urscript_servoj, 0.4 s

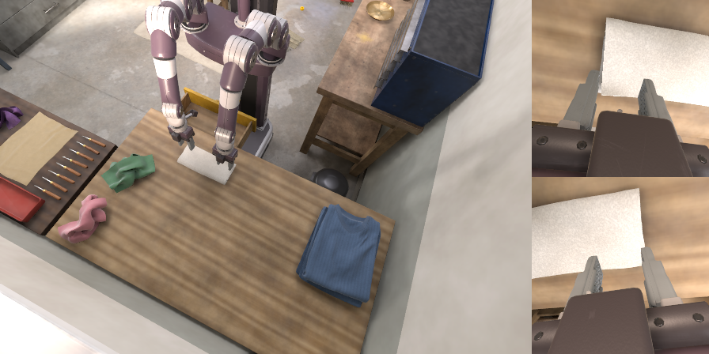R joints -22 66 -5 89 3 22 18, 518 -2 889, 11 7 -99, 1 -100 -7, 47. L joints 2 53 16 87 7 17 -9, 522 200 888, 13 -3 -99, -1 -100 3, 47. Torso joints 798. Base. Camera 876 496 1884, -36 -10 -93, -43 90 7
servoj([-0.3787, 1.1547, -0.0840, 1.5612, 0.0573, 0.3792, 0.3182]) # right
rq_move(128) # right
servoj([0.0399, 0.9222, 0.2756, 1.5157, 0.1159, 0.2959, -0.1552]) # left
rq_move(127) # left
set_torso([0.798])
set_base([0.000, 0.000, 0.0000])

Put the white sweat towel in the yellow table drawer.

servoj([-0.3083, 1.2826, -0.0583, 1.4484, 0.2811, 0.3531, 0.0454]) # right
servoj([0.1152, 1.0725, 0.2947, 1.3502, 0.3993, 0.3643, -0.5004]) # left
